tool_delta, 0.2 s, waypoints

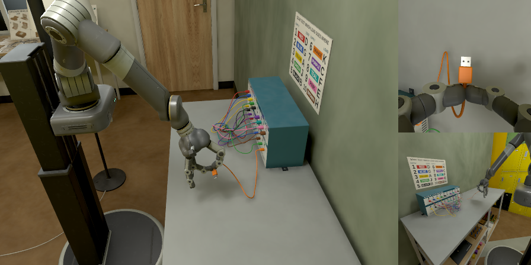R 13 747 879, 49 87 -12, -87 49 0, 0, tips 0 -11 159, 30 95 176, 0 9 162, -30 105 172. Base. Camera 893, -3 55 83, 100 5 0

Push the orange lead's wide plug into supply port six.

R465488490508490486500t500515490i500500500m500475482r500502499 B500500500
